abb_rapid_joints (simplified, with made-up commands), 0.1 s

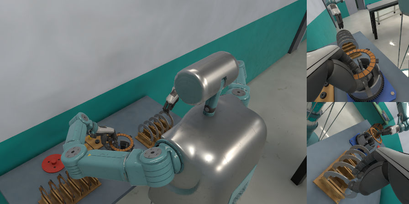R joints 88 66 -111 88 131 -53 -97, 430 -336 156, 13 0 -99, -6 100 -1, 18, tips 15 30 124, 21 63 126, 4 63 125. L joints 68 27 -81 67 116 -72 -53, 433 89 148, -40 -3 -92, -3 100 -2, 8, tips 15 -30 124, 15 -63 125, 7 -45 63. Torso joints 418. Base. Camera -261 653 1142, 50 -61 -62, -72 -69 9
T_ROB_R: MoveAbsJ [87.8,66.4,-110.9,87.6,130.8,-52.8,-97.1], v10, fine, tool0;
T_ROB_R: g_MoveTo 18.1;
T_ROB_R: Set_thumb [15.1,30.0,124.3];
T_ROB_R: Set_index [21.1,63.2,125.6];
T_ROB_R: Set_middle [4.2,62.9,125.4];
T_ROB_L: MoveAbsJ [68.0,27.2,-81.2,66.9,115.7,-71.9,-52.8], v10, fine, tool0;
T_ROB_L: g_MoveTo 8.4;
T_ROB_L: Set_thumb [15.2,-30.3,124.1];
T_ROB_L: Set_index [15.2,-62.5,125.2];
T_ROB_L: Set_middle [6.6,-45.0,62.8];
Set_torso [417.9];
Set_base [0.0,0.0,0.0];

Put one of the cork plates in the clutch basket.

T_ROB_R: MoveAbsJ [87.7,66.4,-110.9,87.5,130.8,-52.8,-97.2], v10, fine, tool0;
T_ROB_R: g_MoveTo 18.4;
T_ROB_R: Set_thumb [15.2,29.9,124.4];
T_ROB_R: Set_index [21.1,63.2,125.5];
T_ROB_R: Set_middle [4.2,62.5,125.0];
T_ROB_L: MoveAbsJ [63.6,24.4,-78.5,58.3,118.7,-74.1,-63.2], v400, fine, tool0;
T_ROB_L: g_MoveTo 0.0;
T_ROB_L: Set_thumb [16.5,-44.8,120.0];
T_ROB_L: Set_index [17.4,-48.2,120.6];
T_ROB_L: Set_middle [6.5,-44.5,63.1];
